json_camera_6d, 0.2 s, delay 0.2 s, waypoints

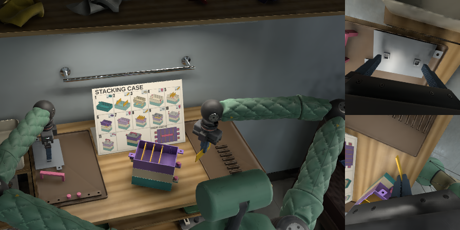R 130 142 1854, -11 76 64, 81 44 -39, 2. L -546 142 1948, -11 77 63, -32 -63 70, 109. Camera 1455, 11 -76 -64
{"right": {"position": [0.130, 0.142, 1.854], "rotation": [0.578, -0.477, 0.662, 0.809, 0.440, -0.389], "gripper": 0.002}, "left": {"position": [-0.546, 0.142, 1.948], "rotation": [-0.940, 0.127, -0.317, -0.323, -0.631, 0.705], "gripper": 0.109}}

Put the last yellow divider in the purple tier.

{"right": {"position": [0.030, 0.118, 1.812], "rotation": [0.269, -0.593, 0.759, 0.956, 0.259, -0.137], "gripper": 0.000}, "left": {"position": [-0.546, 0.142, 1.948], "rotation": [-0.939, 0.125, -0.319, -0.323, -0.635, 0.702], "gripper": 0.110}}
